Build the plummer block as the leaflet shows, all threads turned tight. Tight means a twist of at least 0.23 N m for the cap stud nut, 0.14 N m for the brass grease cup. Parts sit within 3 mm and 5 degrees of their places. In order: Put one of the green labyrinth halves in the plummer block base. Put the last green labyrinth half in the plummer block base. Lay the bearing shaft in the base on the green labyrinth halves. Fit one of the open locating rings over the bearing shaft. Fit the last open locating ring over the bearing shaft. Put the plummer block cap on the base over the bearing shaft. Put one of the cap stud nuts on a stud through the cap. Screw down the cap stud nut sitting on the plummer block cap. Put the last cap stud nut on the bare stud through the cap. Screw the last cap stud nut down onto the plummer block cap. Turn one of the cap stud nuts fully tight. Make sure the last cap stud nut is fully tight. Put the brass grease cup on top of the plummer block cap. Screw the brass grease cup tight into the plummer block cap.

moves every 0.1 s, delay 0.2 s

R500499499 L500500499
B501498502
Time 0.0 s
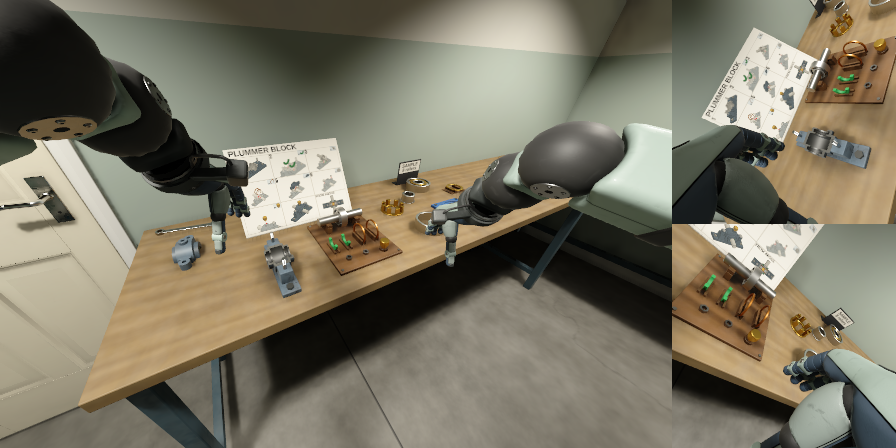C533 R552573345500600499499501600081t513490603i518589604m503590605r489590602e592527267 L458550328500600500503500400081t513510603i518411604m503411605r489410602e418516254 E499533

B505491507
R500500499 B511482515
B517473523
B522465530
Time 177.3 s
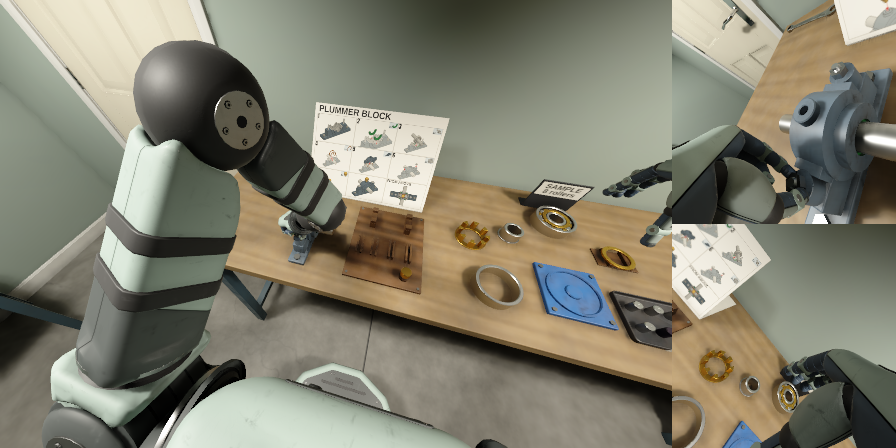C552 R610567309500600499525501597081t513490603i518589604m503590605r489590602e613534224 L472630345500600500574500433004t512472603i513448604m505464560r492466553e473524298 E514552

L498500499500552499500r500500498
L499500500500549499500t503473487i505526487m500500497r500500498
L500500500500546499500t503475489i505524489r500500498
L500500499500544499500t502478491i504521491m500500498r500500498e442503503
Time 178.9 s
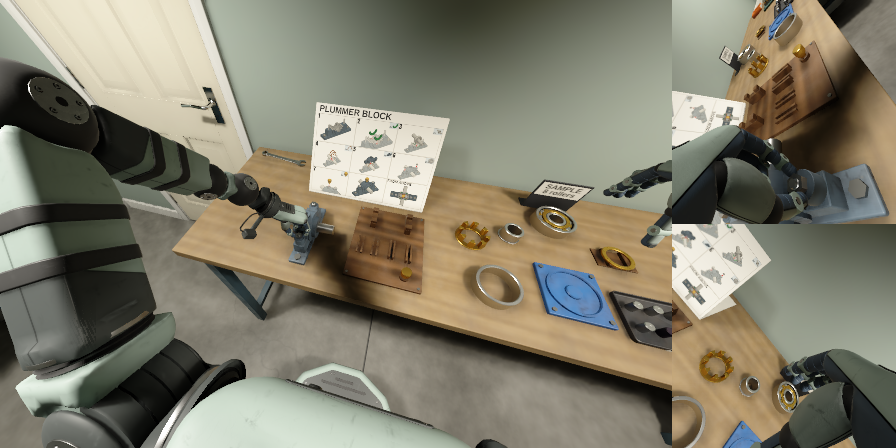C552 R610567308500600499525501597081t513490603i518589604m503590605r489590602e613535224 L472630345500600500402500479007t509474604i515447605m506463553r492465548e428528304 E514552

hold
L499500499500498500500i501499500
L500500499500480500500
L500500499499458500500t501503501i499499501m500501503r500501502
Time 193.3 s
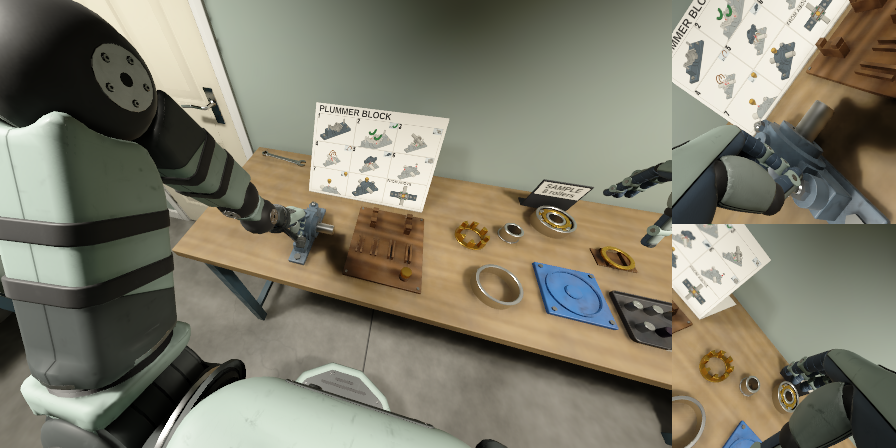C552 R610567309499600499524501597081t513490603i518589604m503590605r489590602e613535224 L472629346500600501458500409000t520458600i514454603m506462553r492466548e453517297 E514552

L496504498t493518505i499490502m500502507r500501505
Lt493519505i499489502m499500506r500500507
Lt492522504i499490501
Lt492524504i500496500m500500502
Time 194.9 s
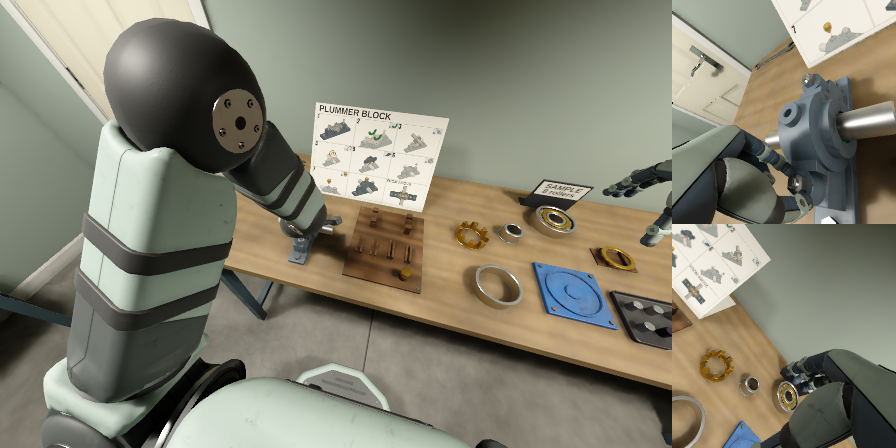C552 R610567309499600499525501597081t513490603i518589604m503590605r489590602e612534224 L472630345500600501548501412011t513477605i513444605m505464562r492467555e474521293 E514552

L498501500499549498500t501483494i503520494m500500498r500500498e455493508
L500501500500546498500t503473487i506531486m500500497
L501500500500545498500t503471486i506530485r500500497
L501500499500547498500t501473487i506528486m500500497
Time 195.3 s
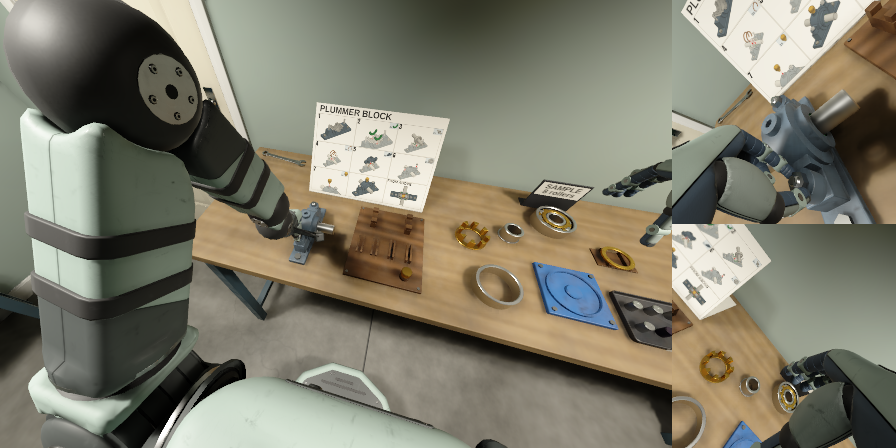C552 R610567309500600499524501597081t513490603i518589604m503590605r489590602e613534224 L472630345499600500493500400005t514473604i513447605m505464561r492467555e463518295 E514552

L502500499500549498500m500500497r500500498
L503499499500552498500t497476489i505526488r500500498
L504499498500558498500t496479491i505524489m500500497r500500498
L505499495501549498500t500490497i502512496m500500499r500500499
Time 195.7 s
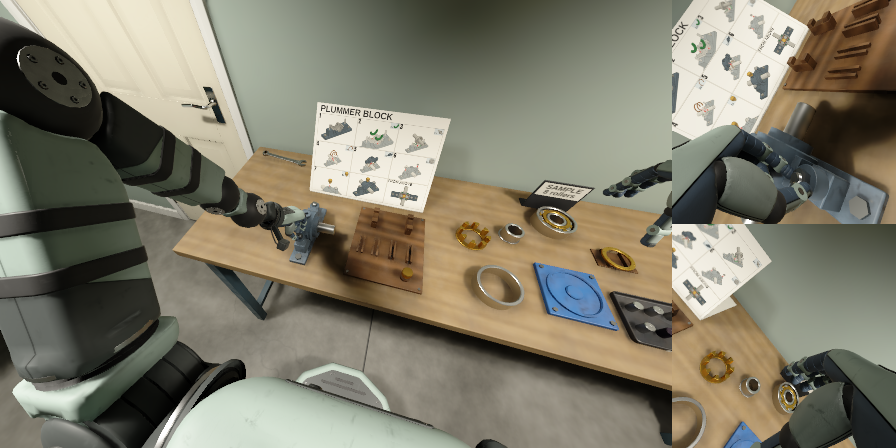C552 R610567309500600499524501597081t513490603i518589604m503590605r489590602e614534224 L472630346499600500434499425001t515470603i513448605m506464557r492466552e439520299 E514552

L503501493500526499500t505505502i500497501m500500501r500500501
Lt506509503i499493502
L501502491499501499500t506509503
L500503494499488499500t506505501i499494501m500500501
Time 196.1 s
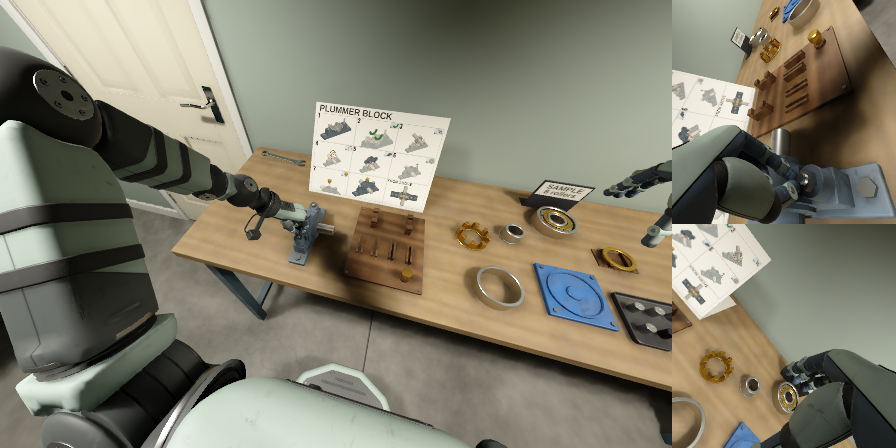C552 R610567308500600499525501597081t513490603i518589604m503590605r489590602e613534222 L472629346499600500405500468000t510465601i514454603m506464556r492467551e431526301 E514552

L499503498500469499500t507504501i500497500
L500504498499454500500t508506501i500497500
L500504497499448500500t509507501i500498500
L500501499501449500500t499496500i500505499m500500504r500500503e541487493
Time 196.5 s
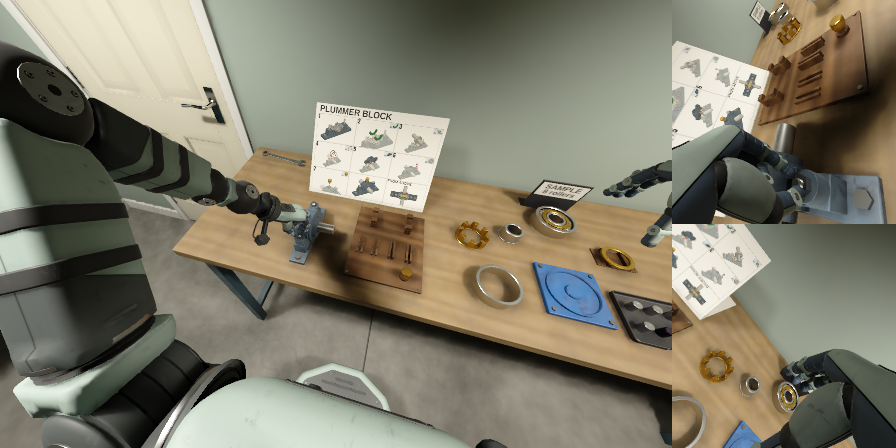C552 R610567309500600499524501597081t513490603i518589604m503590605r489590602e614535224 L472630345500600500418500443004t513471603i513446605m506464558r492466552e432524301 E514552

L499500500501451501500t496493499i500507499m500500503r500500502e538492496
L498500500501459500500t496491498i501508498m500499501r500499501e528498500
L496500500501476500500t499492498i501508498r500499499e513501502
L496500500500497500500t502491497i502510497m500499498r500499498e501501501
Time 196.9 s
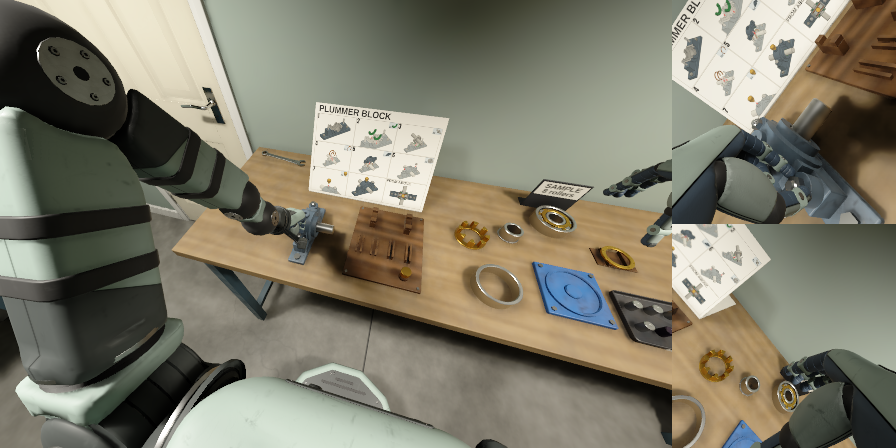C552 R610567309500600499525501597081t513490603i518589604m503590605r489590602e613534224 L472630345500600500468499405005t515473603i513447605m506464560r492467554e445519298 E514552

L496500500499521500500t502489497i501510497e489500500
L497500500500535499500t501491498i501508498e480502501
L497500500501526499500t499497499i500503499r500500501
Lt497501500i501500500m500500501
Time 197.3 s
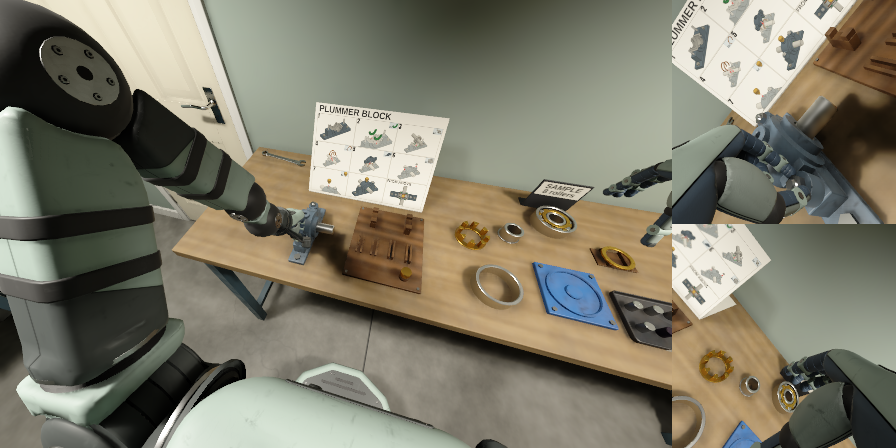C552 R610567309500600499525501597081t513490603i518589604m503590605r489590602e613534224 L472630345500600499469499405005t516472603i513447605m506463558r492465552e446519298 E514552

L498500500t497502500
Lt497502500i500499500
hold
hold
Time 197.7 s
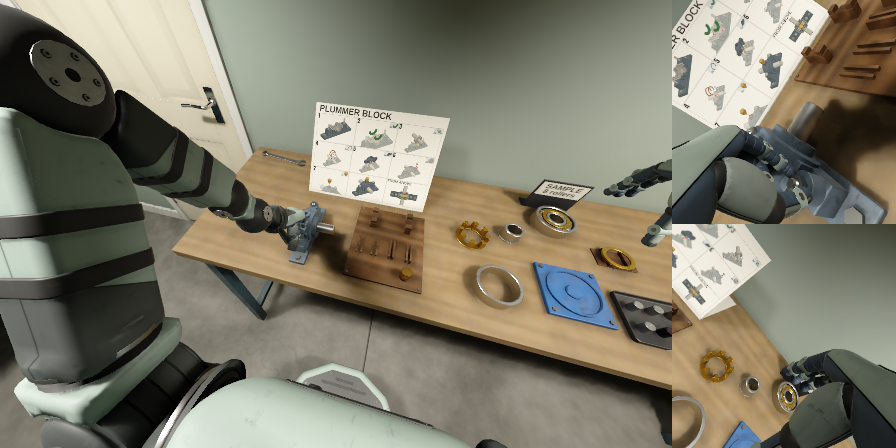C552 R610567309500600499524501597081t513490603i518589604m503590605r489590602e613534224 L472630345500600500454500411007t515474604i514446605m506463559r492465553e442519298 E514552

L498492499
L499484499
L499480499
L499481499t500502500i500499500m500500501r500501501
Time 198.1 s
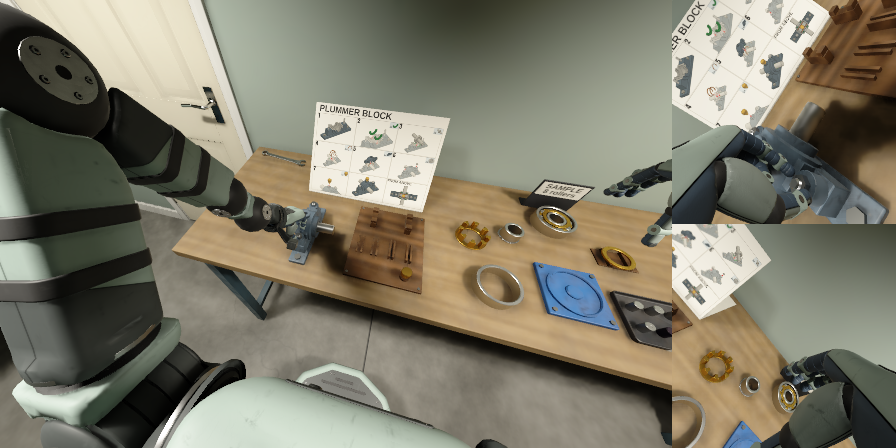C552 R610567309500600499525501597081t513490603i518589604m503590605r489590602e613534224 L472628345500600500454500411008t514475604i513445605m506463559r492465553e442518297 E514552

L499488499t499503500m500500502r500501502
Lt499503501i499498501m500501503
Lm499500502
hold
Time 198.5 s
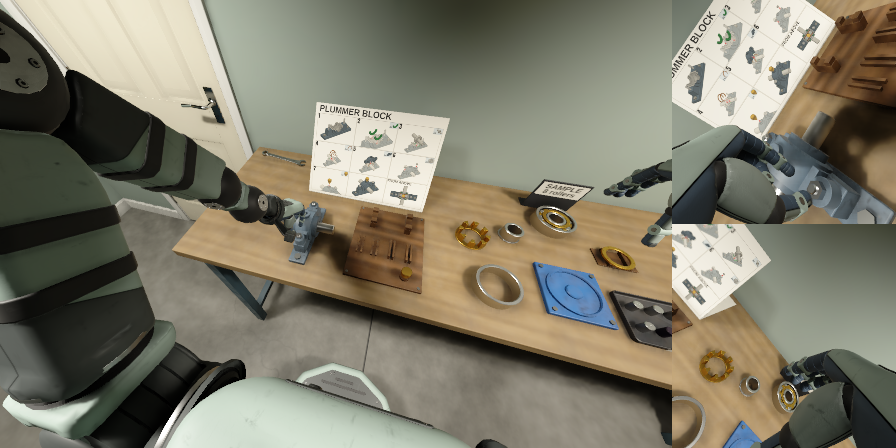C552 R610567309500600499525501597081t513490603i518589604m503590605r489590602e613534224 L472622345500600500454500411010t513477604i513444605m506463561r492466554e441514292 E514552

Lt500501500
hold
Lt500501500i500499500
Lt500508501i500491501
Lt500519502i500479501
